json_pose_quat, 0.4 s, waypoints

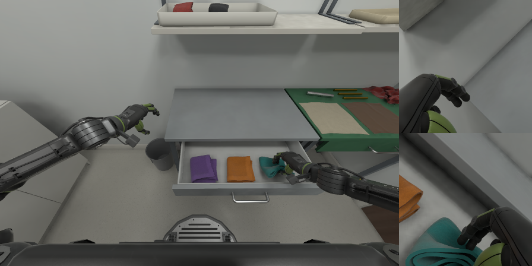R 375 -366 708, 15 2 -99, 98 11 15, 31, tips 15 24 124, 23 70 125, 6 69 125, -10 41 63, -21 39 58. L 485 198 888, 44 -17 -88, -82 33 -47, 70, tips 15 -5 124, 24 -89 125, 6 -90 125, -10 -41 66, -21 -39 60. Base. Head 0 50. Camera 97 -1 1280, 64 0 -76, 0 -100 0
{"right": {"position": [0.375, -0.366, 0.708], "rotation": [0.047, 0.666, 0.743, 0.058], "gripper": 0.031, "thumb": [0.015, 0.024, 0.124], "index": [0.023, 0.070, 0.125], "middle": [0.006, 0.069, 0.125], "ring": [-0.010, 0.041, 0.063], "little": [-0.021, 0.039, 0.058]}, "left": {"position": [0.485, 0.198, 0.888], "rotation": [0.138, -0.543, 0.804, -0.198], "gripper": 0.070, "thumb": [0.015, -0.005, 0.124], "index": [0.024, -0.089, 0.125], "middle": [0.006, -0.090, 0.125], "ring": [-0.010, -0.041, 0.066], "little": [-0.021, -0.039, 0.060]}, "base": [0.000, 0.000, 0.000], "head": [0.000, 0.870]}

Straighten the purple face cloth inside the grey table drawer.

{"right": {"position": [0.373, -0.367, 0.709], "rotation": [0.044, 0.666, 0.743, 0.055], "gripper": 0.040, "thumb": [0.015, 0.019, 0.124], "index": [0.023, 0.075, 0.125], "middle": [0.006, 0.075, 0.125], "ring": [-0.010, 0.041, 0.065], "little": [-0.021, 0.039, 0.060]}, "left": {"rotation": [0.137, -0.543, 0.804, -0.199], "thumb": [0.015, -0.004, 0.124], "ring": [-0.010, -0.041, 0.065]}}
